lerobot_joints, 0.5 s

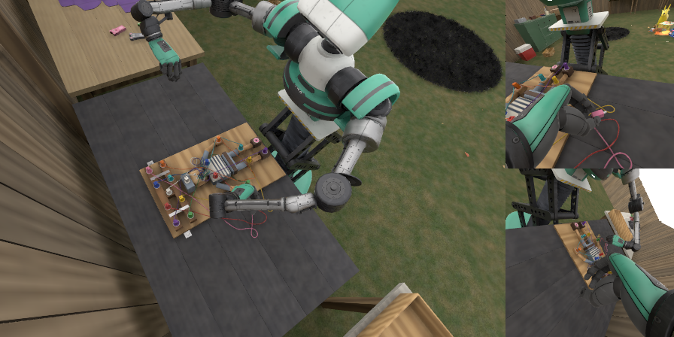R joints 75 72 -60 86 122 -95 -99, 454 -345 224, 19 8 -98, -39 92 0, 11, tips 22 31 124, 21 63 126, 5 50 120, -9 33 67, -20 34 60. L joints 81 33 -96 68 114 -108 -97, 411 215 63, -29 36 -89, 79 61 -1, 1, tips 23 -35 124, 21 -59 126, 5 -44 116, -9 -33 67, -20 -34 60. Torso joints 281. Base. Camera 671 409 928, -34 -33 -88, -83 55 12
{"right_j1.pos": 74.9, "right_j2.pos": 71.7, "right_j3.pos": -60.2, "right_j4.pos": 86.1, "right_j5.pos": 121.8, "right_j6.pos": -95.2, "right_j7.pos": -99.4, "right_grip.pos": 11, "right_thumb_x.pos": 22.1, "right_thumb_y.pos": 30.8, "right_thumb_z.pos": 124.5, "right_index_x.pos": 21.1, "right_index_y.pos": 63.3, "right_index_z.pos": 125.8, "right_middle_x.pos": 4.8, "right_middle_y.pos": 50.4, "right_middle_z.pos": 119.9, "right_ring_x.pos": -9.1, "right_ring_y.pos": 32.6, "right_ring_z.pos": 66.9, "right_little_x.pos": -19.7, "right_little_y.pos": 34.1, "right_little_z.pos": 60.1, "left_j1.pos": 81.4, "left_j2.pos": 33.5, "left_j3.pos": -96.1, "left_j4.pos": 67.9, "left_j5.pos": 114.5, "left_j6.pos": -107.5, "left_j7.pos": -96.8, "left_grip.pos": 1, "left_thumb_x.pos": 22.6, "left_thumb_y.pos": -35.3, "left_thumb_z.pos": 124.4, "left_index_x.pos": 21.1, "left_index_y.pos": -58.8, "left_index_z.pos": 126.1, "left_middle_x.pos": 4.7, "left_middle_y.pos": -44.4, "left_middle_z.pos": 116.1, "left_ring_x.pos": -8.9, "left_ring_y.pos": -32.9, "left_ring_z.pos": 66.9, "left_little_x.pos": -19.6, "left_little_y.pos": -34.5, "left_little_z.pos": 60.2, "t1.pos": 280.9, "forward.pos": 0.0, "left.pos": 0.0, "turn_left.pos": 0.0}

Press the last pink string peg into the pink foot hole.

{"right_j1.pos": 74.8, "right_j2.pos": 71.7, "right_j3.pos": -60.2, "right_j4.pos": 86.0, "right_j5.pos": 121.8, "right_j6.pos": -95.1, "right_j7.pos": -99.5, "right_grip.pos": 12, "right_thumb_x.pos": 22.0, "right_thumb_y.pos": 30.9, "right_thumb_z.pos": 124.5, "right_index_x.pos": 21.1, "right_index_y.pos": 63.3, "right_index_z.pos": 125.8, "right_middle_x.pos": 4.7, "right_middle_y.pos": 50.2, "right_middle_z.pos": 120.3, "right_ring_x.pos": -9.4, "right_ring_y.pos": 32.5, "right_ring_z.pos": 66.8, "right_little_x.pos": -19.1, "right_little_y.pos": 34.2, "right_little_z.pos": 60.2, "left_j1.pos": 83.8, "left_j2.pos": 31.3, "left_j3.pos": -86.1, "left_j4.pos": 79.6, "left_j5.pos": 116.9, "left_j6.pos": -96.9, "left_j7.pos": -104.0, "left_grip.pos": 0, "left_thumb_x.pos": 23.3, "left_thumb_y.pos": -43.1, "left_thumb_z.pos": 122.2, "left_index_x.pos": 20.6, "left_index_y.pos": -51.0, "left_index_z.pos": 123.4, "left_middle_x.pos": 4.7, "left_middle_y.pos": -44.6, "left_middle_z.pos": 116.3, "left_ring_x.pos": -8.8, "left_ring_y.pos": -32.9, "left_ring_z.pos": 67.5, "left_little_x.pos": -19.1, "left_little_y.pos": -34.5, "left_little_z.pos": 60.2, "t1.pos": 281.9, "forward.pos": -0.1, "left.pos": -0.1, "turn_left.pos": 0.0}
